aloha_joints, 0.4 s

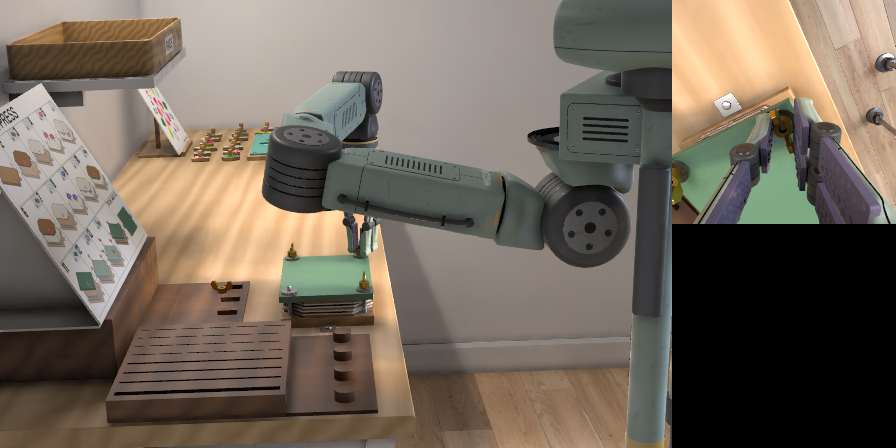R joints -30 101 80 110 77 95 9, 637 -201 71, 0 0 -100, -100 0 0, 15. Torso joints 590. Base. Camera -134 1379 587, 44 -86 -27, -89 -45 -3
[-0.525, 1.755, 1.402, 1.919, 1.341, 1.665, 0.154, 0.12, 0.590, 0.000, 0.000, 0.000]

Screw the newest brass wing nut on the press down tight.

[-0.529, 1.751, 1.399, 1.915, 1.342, 1.664, 0.175, 0.23, 0.590, 0.000, 0.000, 0.000]
